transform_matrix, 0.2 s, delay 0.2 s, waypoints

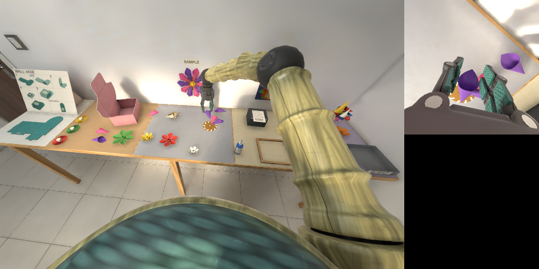R 896 179 852, 0 0 -100, 45 -89 0, 45. Base. Camera 127 19 1449, 65 16 -75, 25 -97 0
matrix: 0.895 0.446 0.000 0.896 0.446 -0.895 -0.003 0.179 -0.001 0.002 -1.000 0.852; gripper: 0.045
base: 0.000 0.000 0.000

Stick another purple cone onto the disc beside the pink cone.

matrix: 0.896 0.445 0.006 0.897 0.445 -0.896 0.001 0.182 0.006 0.002 -1.000 0.844; gripper: 0.043
